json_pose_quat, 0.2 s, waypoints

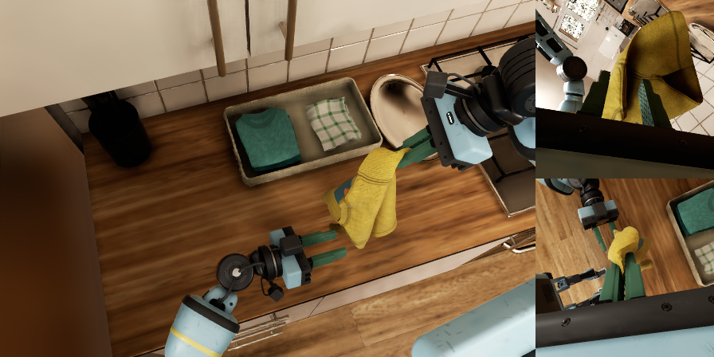R 491 30 1377, 9 52 -85, 98 -18 -1, 4. L 446 117 1136, 0 -100 -10, 93 4 -37, 37. Base. Camera 265 317 1944, 40 -13 -91, -29 -96 1
{"right": {"position": [0.491, 0.030, 1.377], "rotation": [0.179, -0.739, -0.615, -0.210], "gripper": 0.004}, "left": {"position": [0.446, 0.117, 1.136], "rotation": [0.377, 0.413, 0.614, -0.557], "gripper": 0.037}, "base": [0.000, 0.000, 0.000]}

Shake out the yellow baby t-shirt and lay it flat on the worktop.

{"right": {"rotation": [0.179, -0.739, -0.615, -0.209], "gripper": 0.002}, "left": {"position": [0.446, 0.104, 1.136], "rotation": [0.377, 0.412, 0.615, -0.557]}}
